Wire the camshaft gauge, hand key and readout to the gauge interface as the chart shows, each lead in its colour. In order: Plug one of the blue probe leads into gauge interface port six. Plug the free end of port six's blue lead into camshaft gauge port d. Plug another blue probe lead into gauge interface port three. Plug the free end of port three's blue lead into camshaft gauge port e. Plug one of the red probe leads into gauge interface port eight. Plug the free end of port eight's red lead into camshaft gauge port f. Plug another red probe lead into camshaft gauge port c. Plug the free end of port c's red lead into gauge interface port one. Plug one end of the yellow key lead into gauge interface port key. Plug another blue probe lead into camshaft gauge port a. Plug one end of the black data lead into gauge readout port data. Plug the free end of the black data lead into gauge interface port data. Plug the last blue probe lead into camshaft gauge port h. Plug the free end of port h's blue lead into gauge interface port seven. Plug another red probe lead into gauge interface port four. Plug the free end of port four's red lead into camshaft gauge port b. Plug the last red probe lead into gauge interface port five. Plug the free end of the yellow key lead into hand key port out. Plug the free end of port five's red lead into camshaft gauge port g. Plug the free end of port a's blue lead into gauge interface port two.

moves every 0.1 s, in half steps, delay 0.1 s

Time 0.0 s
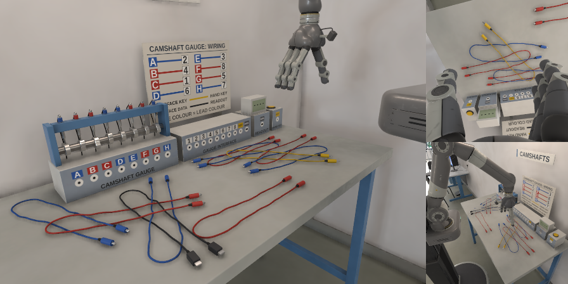C519 R576533495500600500411500454152t500408676i530590678m500590678r470590678e608409419

hold
Ri500503499r500503499
Ri500513494r500513494
Ri500520490r500520490
Ri500528483r500528483
Ri500521485r500521485
Ri500511491r500511491
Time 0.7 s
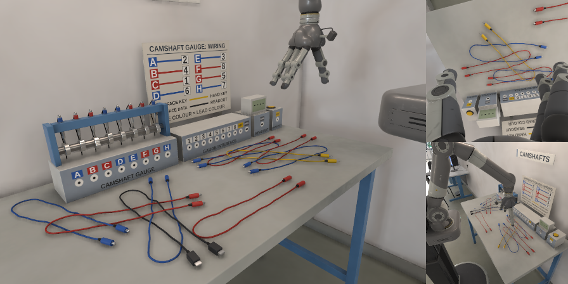C519 R576533495500600500411500454152t500407676i530616665m500590678r470616665e608409419

Ri500505496r500505496
hold
Ri500505496r500505496
Ri500505496r500505496
Re497496503
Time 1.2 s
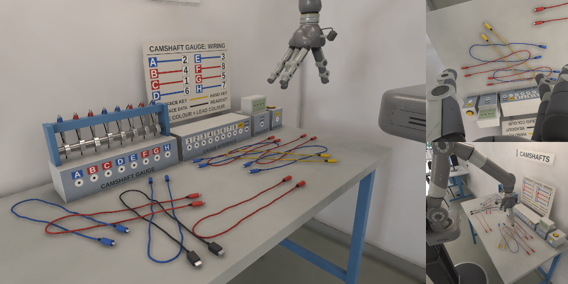C519 R576533495500600500411500454152t500407676i530622660m500590678r470622660e608409419

R500502500e494490508
Ri500502498r500502498e493484511
Re492480513
Re490476514
Ri500503497r500503497e489474517
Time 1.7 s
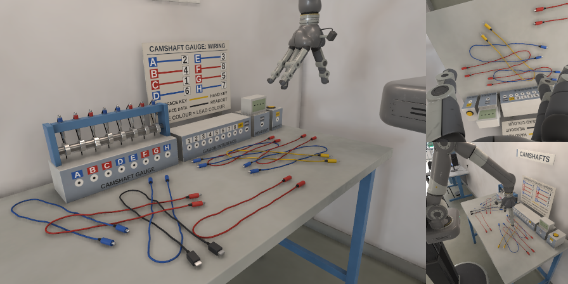C519 R576533495500600500411500454152t500407676i530623659m500590678r470623659e606406421

Re487472519
Re487472519
Re487472519
Re488472521
Re488472521
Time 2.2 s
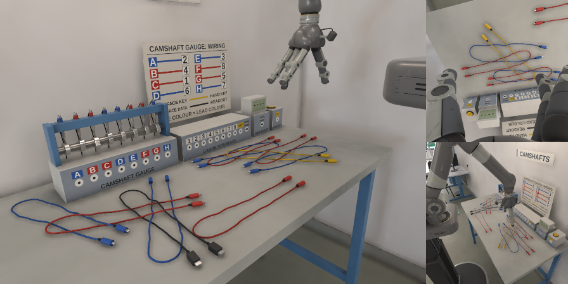C519 R576533495500600500411500454152t500407676i530622659m500590678r470622659e603398426

Re487474519
Re489476518
Re491480516
R502498499e494484513
Re496488508
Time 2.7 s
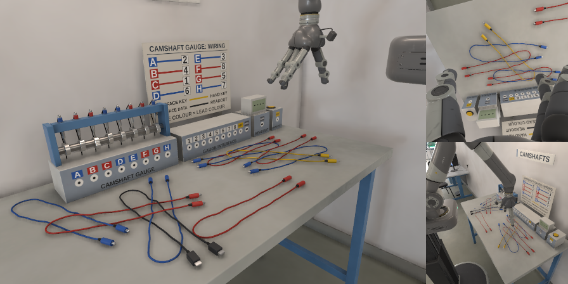C519 R576533495500600500411500454152t500407676i530622659m500590678r470622659e599392432

R500498500
Re499496503
hold
hold
hold
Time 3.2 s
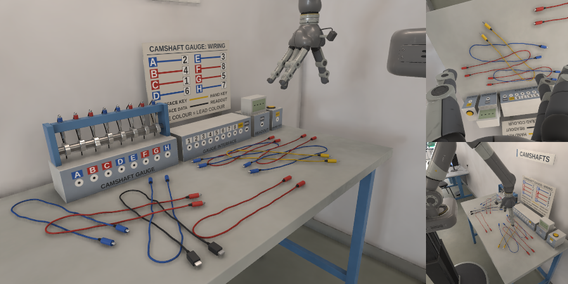C519 R576533495500600500411500454152t500407676i530622659m500590678r470622659e599390433

hold
R478508491t500506500i500502498m500494500r500502498
R452520483t500512500m500488500
R428532474t500511500m500489500
R413538468500502500500t500510499i500503497m500490499r500503497
R408540466t500508499m500490499
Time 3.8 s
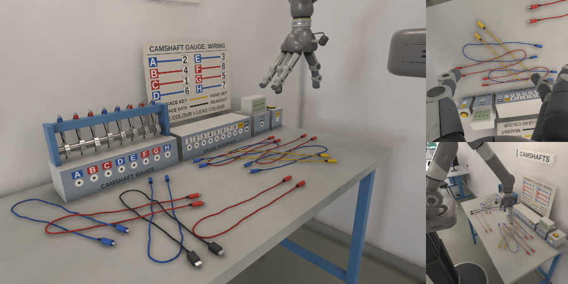C519 R566537491500600500411500454138t500418677i530621660m500579679r470621660e593392434

R407540464t500507500m500489500
R405540465t500506500m500488500
R405540465501502502500t500507500m500488500e435536490
R408540466t500507500m500488500
R407540464t500508499m500488500
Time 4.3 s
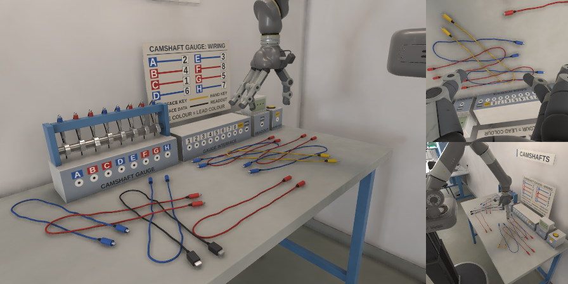C519 R541548482500600500411500455111t500428676i530621661m500562678r470621661e577402433

R408540466500502500500t500508500m500488500
R406540467t500509500m500488495
R406540467t500509500m500488489
R407540464501500502500t500510500m500487483
R408540466t500510500m500489487
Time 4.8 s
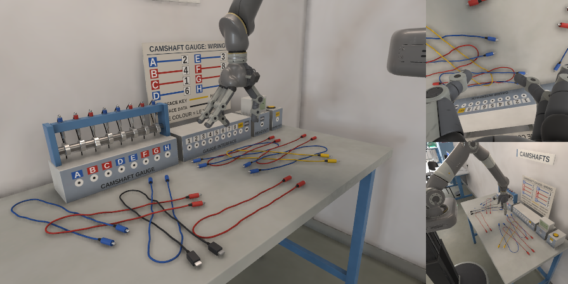C519 R515560472501600500410501457080t500439676i530621661m500542673r470621661e560415429

R408540466501502502500t500510499m500490493e447558474
R406540467t500511493m500490498
R405540465t500512488m500488500
R408540466501502502500t500512484m500495500
R411540467t500512488m500495500
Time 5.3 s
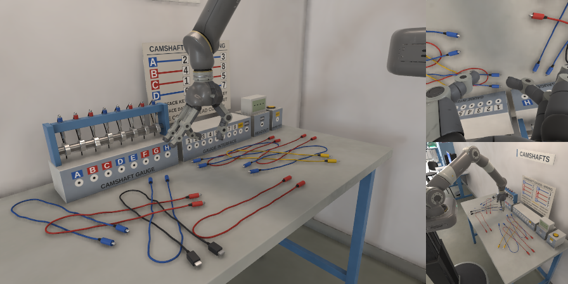C519 R491570464501600500409501458050t500454673i530621661m500527660r470621661e546432423

R416540470t500509493m500497500
R423538473t500507498
R440530480t500505500
R459522486t500505501
R478510493t500507500
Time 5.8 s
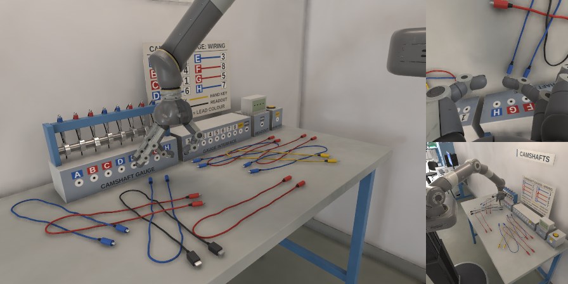C519 R467582455501600500409501459027t500470658i530621661m500520660r470621661e537453419

hold
R501498502t500505500
R503500501501502502500t500500499m500497499
Rt500503498i500501499m500493497r500501499
Rt500501499i500504496m500498499r500504496
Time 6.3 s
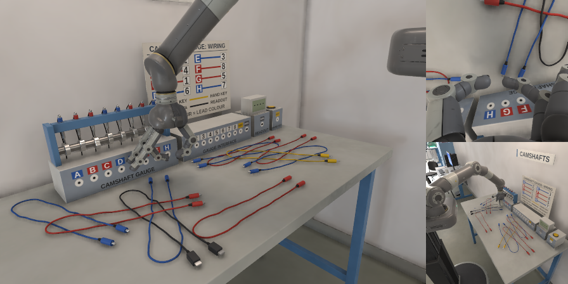C519 R464583454500600500409500459019t500477658i530621661m500519660r470621661e536456418

R497502499t500502501m500502501
R490522489t500501501
R481546477
R480556473
R484550478
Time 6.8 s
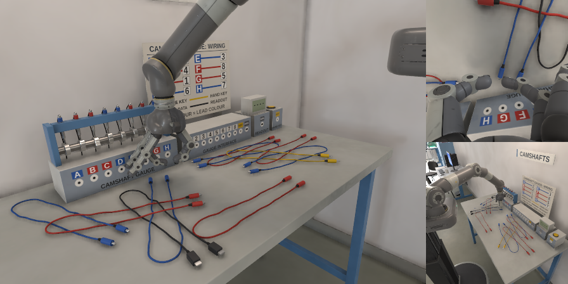C519 R462588451500600500409500459017t500478658i530620661m500518660r470620661e535462417

R489538487
R496530493
R497522499
R500516500
R500508500
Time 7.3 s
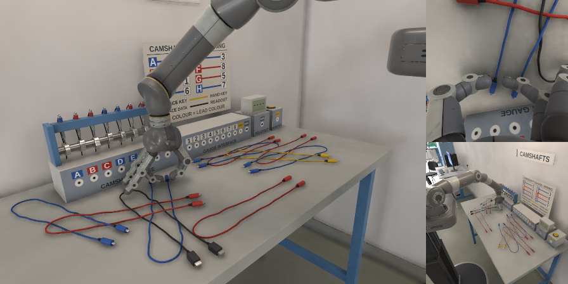C519 R459598448500600500409500459017t500478658i530620661m500519660r470620661e534473416

hold
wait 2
Rt500504500m500497500
Rt500506500m500495500
R501502502m500495500
Rt500504500m500495500
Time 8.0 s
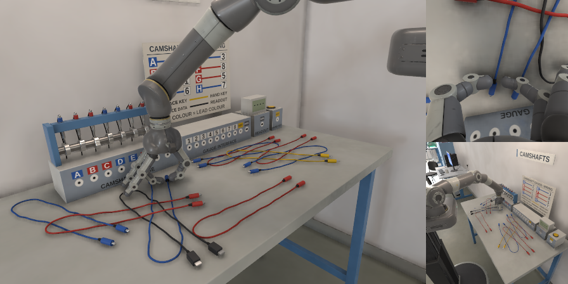C519 R459600447500600500409500459012t500481658i530620661m500516660r470620661e534474416

Rt500504500m500495500
R500498500t500504500m500495500
R499496498t500504500m500495500
R499494498t500504500
R500492500t500501498m500498498
